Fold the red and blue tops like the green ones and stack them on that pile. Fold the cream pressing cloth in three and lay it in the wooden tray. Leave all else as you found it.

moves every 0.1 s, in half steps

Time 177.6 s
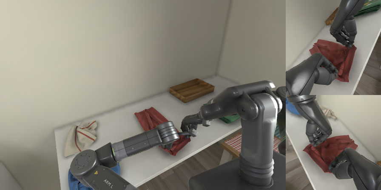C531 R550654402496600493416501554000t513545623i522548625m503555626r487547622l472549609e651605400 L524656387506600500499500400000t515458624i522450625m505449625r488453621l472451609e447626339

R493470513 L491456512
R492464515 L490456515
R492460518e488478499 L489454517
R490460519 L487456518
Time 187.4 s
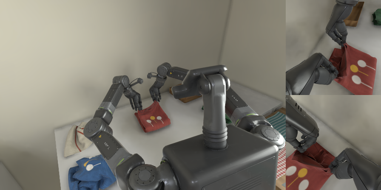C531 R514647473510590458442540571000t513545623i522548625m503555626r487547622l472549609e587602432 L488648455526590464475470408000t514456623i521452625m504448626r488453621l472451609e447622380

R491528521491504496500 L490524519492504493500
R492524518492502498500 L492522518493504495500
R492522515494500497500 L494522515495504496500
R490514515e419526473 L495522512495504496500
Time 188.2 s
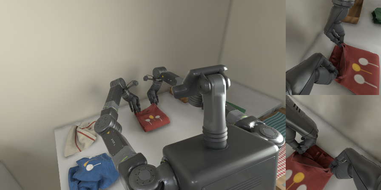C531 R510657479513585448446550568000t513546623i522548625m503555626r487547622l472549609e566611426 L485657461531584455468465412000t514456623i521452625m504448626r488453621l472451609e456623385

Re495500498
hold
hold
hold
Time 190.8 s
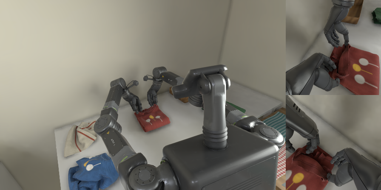C531 R510657479513585449446549568030t515524624i521569625m504570625r487570622l473572609e567611427 L485657461530584455468465412030t515476625i521431625m504430625r488430622l472429609e456623385

R500486504507500505500 L492484507509500504500
R499476510514500508500 L486476512514500508500
R501472511517500511500 L486472512516500509500
R505472509519500510500 L490472510519498510500
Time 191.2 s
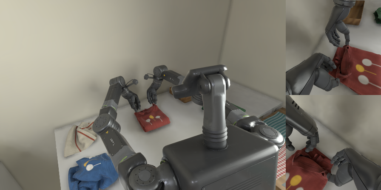C531 R510653482509589455444542571030t515524624i521569625m504570625r487570622l473572609e573610429 L483653463527588462470470410030t515476625i521431625m504430625r488430622l472429609e455621385

R507472505521500509500 L494472501520498512500
R509468500524500507500 L494468494522498515500e465492478
R512464493529498507500 L496464488523496517500e461488474
R518462490531498506500 L498462483525494521500
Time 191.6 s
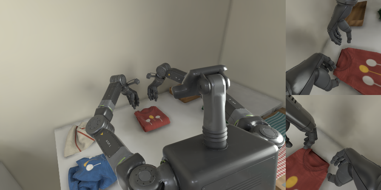C531 R511648483505595470442527577030t515524624i521569625m504570625r487570622l473572609e586609433 L481648464518595476474481405030t515476625i521431625m504430625r488430622l472429609e448620380

R520462487532498505500 L499464478525494521500
R520466482532498505500 L500468475528494521500
R520472478532498505500 L499472473528494521500
R521480475526498506500 L500478470523492517500
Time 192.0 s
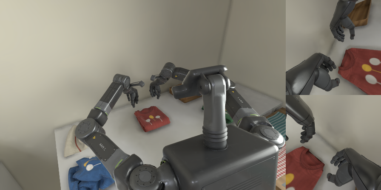C531 R514642481501600492440507580030t515524624i521569625m504570625r487570622l473572609e600607434 L480642460505600494480495402030t515476625i521431625m504430625r488430622l472429609e440618373

R521486472515498503500 L502484470512492509500
R524492469 L506490465505492504500
R527494465502500499500 L510494460501492502500
R529494461 L513494457500494500500
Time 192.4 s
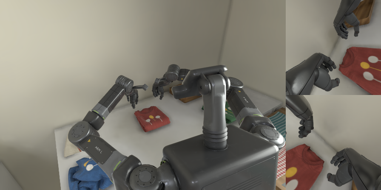C531 R519640476500600500439500580030t515524624i521569625m504570625r487570622l473572609e609607434 L481640454500600500485500401030t515476624i521431625m504430625r488430622l472429609e435618368

R531492460 L514494454499494498500
R529494461 L513496457497494499500
R528496464 L514498458498494501500
R521498472 L511498469
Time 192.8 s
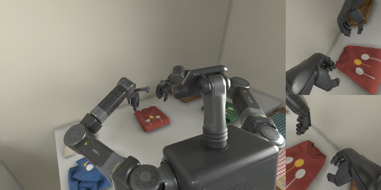C531 R524640469500600500440500580030t515524624i521569625m504570625r487570622l473572609e616606433 L483640446500600500489500401030t515476625i521431625m504430625r488430622l472429609e433619365

L507496483500498500500
hold
hold
hold
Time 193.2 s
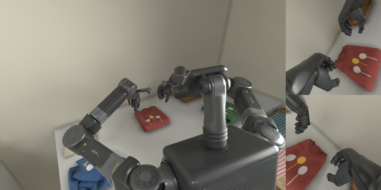C531 R526640467500600500440500580030t515524624i521569625m504570625r487570622l473572609e617607433 L484639444500600500490500400030t515476625i521431625m504430625r488430622l472429609e432619364

hold
R501496497
R499496498
hold
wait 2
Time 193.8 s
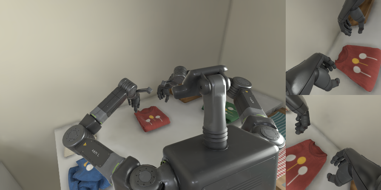C531 R525639467500600500439500580030t515524624i521569625m504570625r487570622l473572609e617606433 L484639444500600500490500400030t515476625i521431625m504430625r488430622l472429609e432618364

R495500503501502502500t500497500i500503500m500503500r500503500l500503500 L502502508502504499500t500503500i500497500m500498500r500497500l501497500e501498502
R489502508501504502500t500493500i500507500m500507500r500507500l500507500 L503504519502510499500t500507500i500493500m500493500r500493500l501492500
R483508511499506503500 L504508528502514499500
R482508512499506503500 L506508531502514499500l500496500
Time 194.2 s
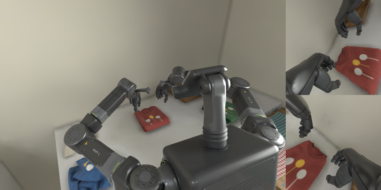C531 R523641469499600499442500581043t515518624i521575625m504576625r487576622l473578609e615607433 L484641448501600500484501401042t515482625i521425625m504424625r488424622l473421609e433618366

R480512513500506504500 L505510534501516497500
R480512513502508504500 L505512534503518496500
R478518514502508504500 L505518534504520498500
R478520514503508505500 L505522534504520498500
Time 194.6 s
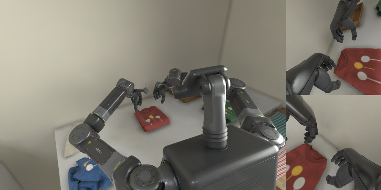C531 R519644472496600500446498584044t515518624i521576625m504577625r487577622l473579609e611608434 L485644455502600501472502404043t515482624i521424625m504423625r488423622l473421609e436621369

R480526513501510506500 L505524534504522498500
R482528512501512506500 L504526532503524496500
R482530510500510504500 L505530527504524498500
R486530508500510504500 L503530521504522498500
